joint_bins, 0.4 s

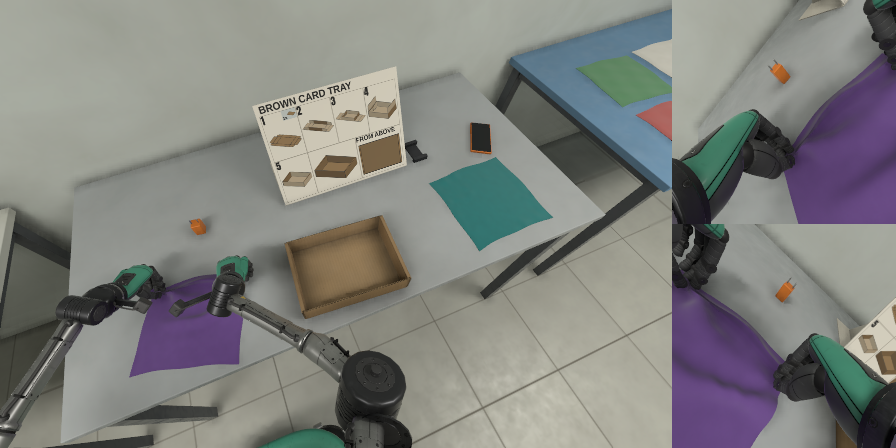R joints 51 31 -66 78 25 -56 53, 599 -139 817, 3 0 -100, 100 -1 3, 0, tips 15 36 125, 21 46 124, 3 49 126, -12 49 122, -27 50 109. L joints 56 10 -55 48 40 -44 8, 656 60 816, 2 -1 -100, -92 38 -2, 0, tips 15 -34 125, 21 -49 125, 4 -49 126, -13 -52 121, -28 -52 110. Torso joints 314. Base. Camera 220 -313 1601, 49 -15 -86, -35 -94 -4

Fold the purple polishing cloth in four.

128 128 128 128 128 128 128 0 128 131 128 128 128 128 128 128 128 128 128 128 128 128 128 128 128 128 128 128 128 128 0 134 94 107 126 146 118 129 137 121 128 131 128 128 128 128 128 128 128 128
